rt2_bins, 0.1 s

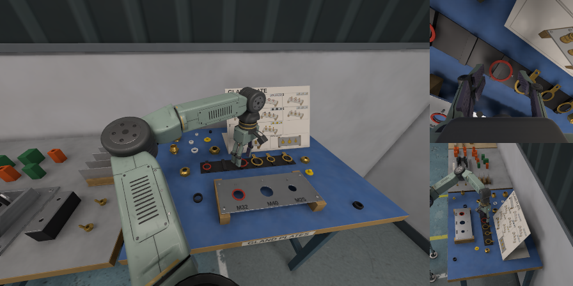R 681 -187 923, -1 0 -100, 53 -85 0, 65. Base. Camera 243 -11 1325, 81 -11 -58, -13 -99 0

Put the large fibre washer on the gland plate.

0 128 128 127 127 127 123 116 128 128 128
